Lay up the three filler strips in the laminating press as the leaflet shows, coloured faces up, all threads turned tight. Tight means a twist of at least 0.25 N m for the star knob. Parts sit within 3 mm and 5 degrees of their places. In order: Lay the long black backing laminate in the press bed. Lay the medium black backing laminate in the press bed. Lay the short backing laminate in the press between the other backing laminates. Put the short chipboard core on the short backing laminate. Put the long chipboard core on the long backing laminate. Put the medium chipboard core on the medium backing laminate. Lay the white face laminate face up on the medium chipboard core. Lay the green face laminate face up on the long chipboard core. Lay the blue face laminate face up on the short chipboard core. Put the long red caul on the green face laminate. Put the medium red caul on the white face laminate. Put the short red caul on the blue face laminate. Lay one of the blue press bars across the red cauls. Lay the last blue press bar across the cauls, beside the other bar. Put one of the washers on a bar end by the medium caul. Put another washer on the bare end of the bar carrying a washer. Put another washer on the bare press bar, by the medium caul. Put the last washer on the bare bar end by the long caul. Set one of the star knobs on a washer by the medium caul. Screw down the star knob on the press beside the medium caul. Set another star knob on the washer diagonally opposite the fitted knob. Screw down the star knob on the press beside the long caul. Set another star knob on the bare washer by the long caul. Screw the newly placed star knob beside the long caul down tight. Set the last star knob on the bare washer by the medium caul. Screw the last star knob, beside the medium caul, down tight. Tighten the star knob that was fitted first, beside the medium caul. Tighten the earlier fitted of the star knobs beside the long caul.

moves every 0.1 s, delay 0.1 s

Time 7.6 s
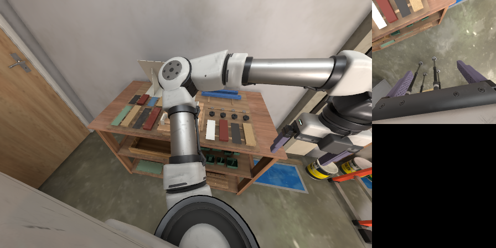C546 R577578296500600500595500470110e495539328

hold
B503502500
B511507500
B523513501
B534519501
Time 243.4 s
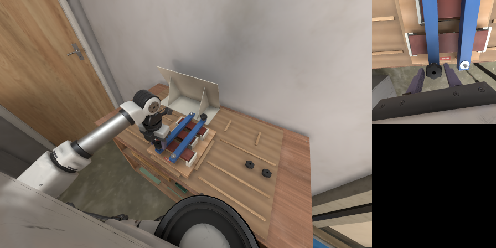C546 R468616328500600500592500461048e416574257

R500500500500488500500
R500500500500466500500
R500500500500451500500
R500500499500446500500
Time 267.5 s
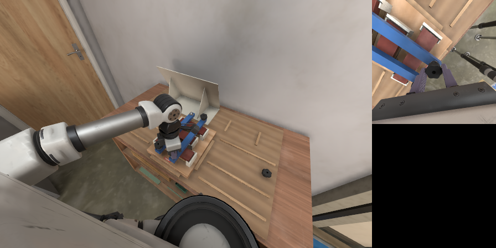C546 R485614317499600500530500405037e422546255

R500504499
R500503500
hold
hold
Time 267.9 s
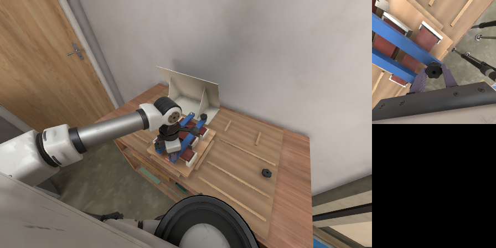C546 R485615317499600500530500405037e421546255

hold
R500501500500522500500
R500501500500545500500e494521505
R500501500499553500500
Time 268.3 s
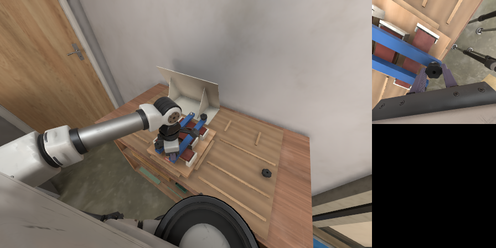C546 R485615317499600500498500400037e420551256

R500501500499554500500
R500501500499554500500
R500501500499553500500e496523507
R500501500499553500500
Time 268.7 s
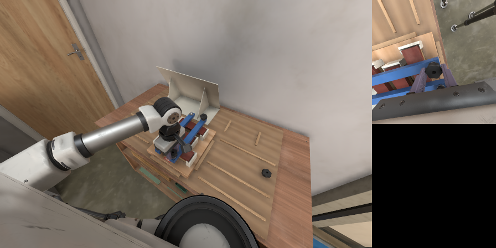C546 R485615317500600500427500432037e418560258

R500501500499554500500
R500501500499554500500
R500501500499553500500
R500501500499553500500
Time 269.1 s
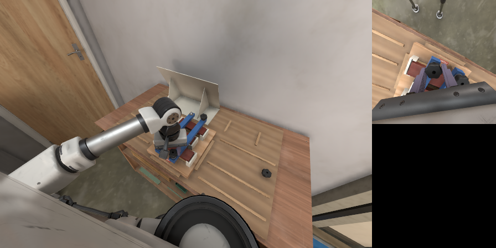C546 R485615317500600500400500506037e417568260

R500501500499553500500e500500501
R500501500499553500500
R499501500499554500500e500502501
R499501500499554500500e500495499
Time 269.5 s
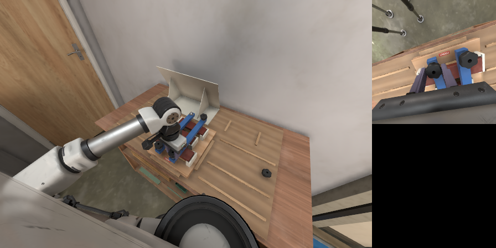C546 R485615317500600500436500577037e417570260

R499501500499553501500
R499501500499553501500e500506504
R499501500499553500500e500495499
R499501500500553500500
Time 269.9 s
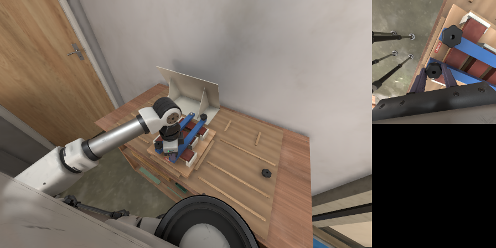C546 R485615317500600500510500599037e417569260

R499501500500554500500e501505502
R499501500499554501500e501496502
R499501500500553500500e501498500
R499501500500553500500e501503501
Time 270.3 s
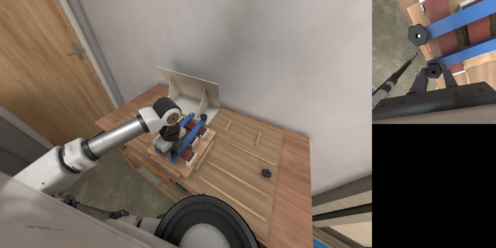C546 R485616317500600500579500561037e417570260

R499501500499553501500e501496502
R500501501499553500500e499500501
R500501501500553500500
R500501501500554500500
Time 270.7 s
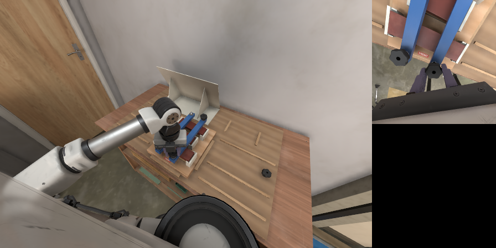C546 R485616317500600500599500486037e417571261

R500501501500550500500
R500501501500531500500
R500501501500511500500
hold
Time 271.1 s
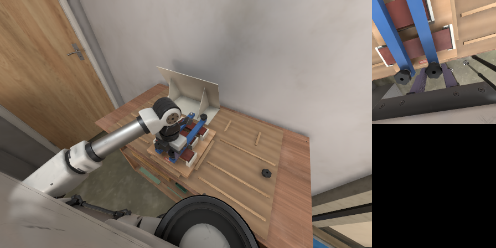C546 R485616317500600500581500441037e417576262

hold
R500500500500500500500
hold
hold
hold
R500500500500500500511
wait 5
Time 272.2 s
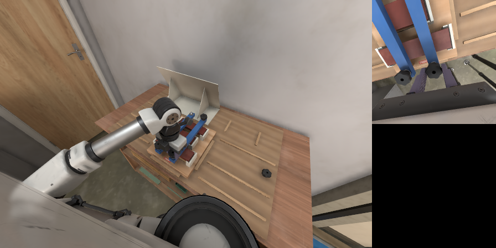C546 R485616317500600500581500441037e417576262

hold
hold
R500500500500498500500
R500500500500481500500e501475494
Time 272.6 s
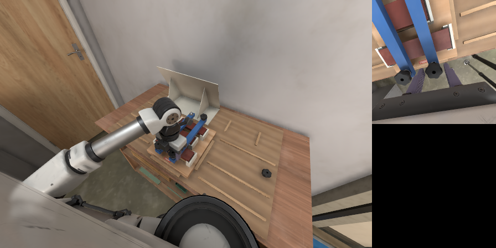C546 R485616317500600500581500442048e417576262

R500501501500460500500e501465491
R499500500500448500500
R500500500500446500500
R500500500500446500500
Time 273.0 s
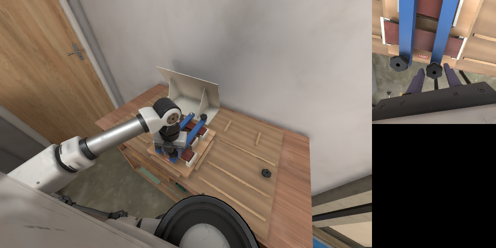C546 R485616317500600500600500508048e417564259

R500500500500446500500
R500500500500445500500
R500500500500445500500e503487497
R500500500500446500500
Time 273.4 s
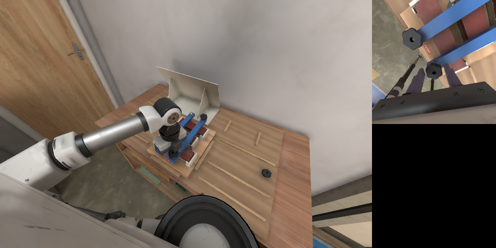C546 R485616317500600500562501579048e419556257

R500500500500446500500
R500500500500446500500
R500500500500446501500
R500500500500446501500e503488498
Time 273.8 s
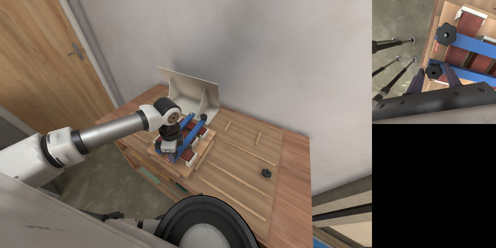C546 R485616317500600499485501599048e421548256

R500500500501446500500e499504499
R500500500501445500500e499504499
R500500500500445500500e498504500
R500500500500446500500e499501500
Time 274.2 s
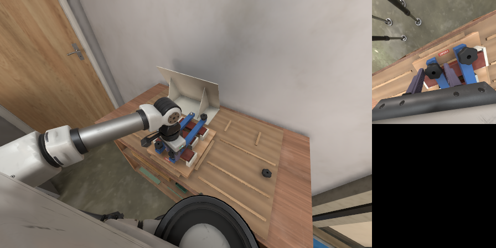C546 R485616317500600499417500556048e421548256

R500500500500446500500e501499500
R500500500500446501500e500499500
R500500500500446501500e501495499
R500500500500445500500e499502500
